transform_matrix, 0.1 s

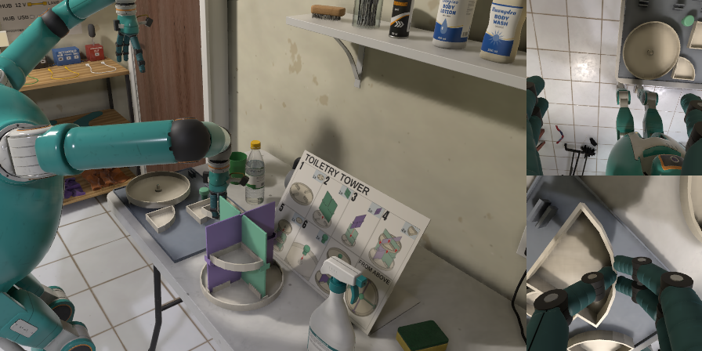R 507 -261 819, 1 -1 -100, -71 -71 0, 0, tips 0 -6 144, 12 6 146, -12 6 146. L 473 187 1163, 0 0 -100, 0 -100 0, 126, tips 0 75 145, 12 -74 147, -12 -74 147. Base. Camera -109 -1228 1571, 55 69 -48, 79 -61 2
right matrix: 0.709 -0.705 0.010 0.507 -0.705 -0.709 -0.013 -0.261 0.016 0.002 -1.000 0.819; gripper: 0.000; thumb: 0.000 -0.006 0.144; index: 0.012 0.006 0.146; middle: -0.012 0.006 0.146
left matrix: 1.000 0.001 -0.003 0.473 0.001 -1.000 0.003 0.187 -0.003 -0.003 -1.000 1.163; gripper: 0.126; thumb: 0.000 0.075 0.145; index: 0.012 -0.074 0.147; middle: -0.012 -0.074 0.147
base: 0.000 0.000 0.000

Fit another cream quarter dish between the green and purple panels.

right matrix: 0.699 -0.715 0.009 0.506 -0.715 -0.699 -0.013 -0.262 0.016 0.002 -1.000 0.821; thumb: 0.000 0.023 0.123; index: 0.012 -0.018 0.132; middle: -0.012 -0.019 0.132
left matrix: 1.000 0.001 -0.003 0.473 0.001 -1.000 0.003 0.187 -0.003 -0.003 -1.000 1.164
